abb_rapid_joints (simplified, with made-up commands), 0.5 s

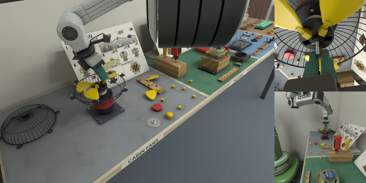R joints 45 96 -110 105 -100 86 151, 750 -40 172, 0 -34 -94, 100 0 0, 9. Torso joints 525. Base. Camera 175 215 531, 65 -48 -59, -63 -78 -7
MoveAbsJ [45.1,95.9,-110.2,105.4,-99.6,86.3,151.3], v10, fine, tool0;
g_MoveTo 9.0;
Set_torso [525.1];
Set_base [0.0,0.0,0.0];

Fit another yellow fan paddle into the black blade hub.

MoveAbsJ [44.8,95.1,-110.9,105.0,-100.4,85.9,151.6], v20, fine, tool0;
g_MoveTo 24.0;
